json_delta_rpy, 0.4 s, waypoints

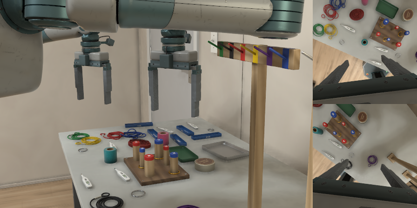R 468 -234 1060, 0 0 -100, 0 -100 0, 128. L 529 160 1038, 0 0 -100, 0 -100 0, 128. Base. Camera -414 -858 1317, 77 60 -22, 61 -79 -2

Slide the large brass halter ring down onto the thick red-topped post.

{"right": {"position": {"x": 0.3, "y": 1.2, "z": 0.2}, "rotation": {"roll": -0.1, "pitch": -0.1, "yaw": 0.0}}, "left": {"position": {"x": 0.3, "y": 1.1, "z": -0.3}, "rotation": {"roll": -0.1, "pitch": 0.0, "yaw": 0.0}}, "base": {"forward": 9.5, "left": 44.4, "turn_left": -5.7}}
